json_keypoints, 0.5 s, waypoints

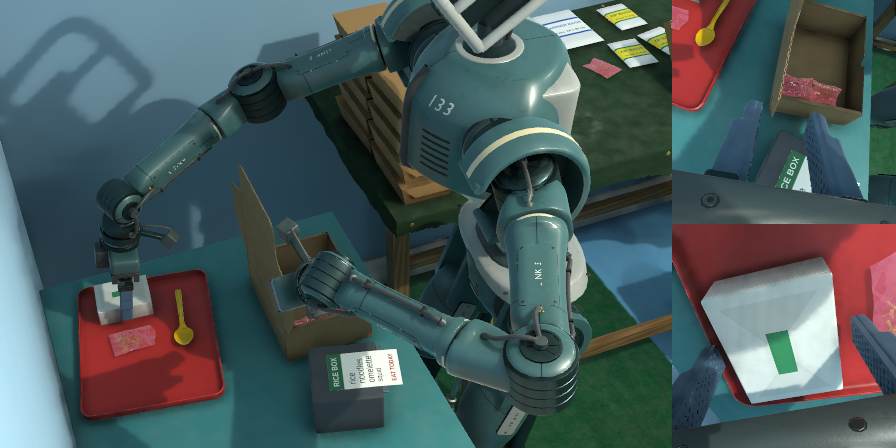R 637 -154 36, 14 -1 -99, -4 100 -2, 94. L 366 150 251, 9 -71 -69, -99 -13 1, 33. Base. Camera 544 1316 1349, -15 -75 -64, -97 23 -4
{"right": {"points": [620.5, -152.4, 154.6, 639.6, -210.6, 36.7, 635.1, -96.8, 34.8]}, "left": {"points": [355.8, 236.1, 334.7, 340.1, 147.0, 251.6, 392.5, 153.8, 251.2]}, "base": [0.0, 0.0, 0.000]}

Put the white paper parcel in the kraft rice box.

{"right": {"points": [620.2, -152.1, 150.1, 638.9, -190.2, 32.0, 635.9, -116.4, 30.7]}, "left": {"points": [355.8, 236.0, 334.7, 340.0, 147.0, 251.6, 392.4, 153.7, 251.1]}, "base": [-0.1, 0.0, 0.000]}
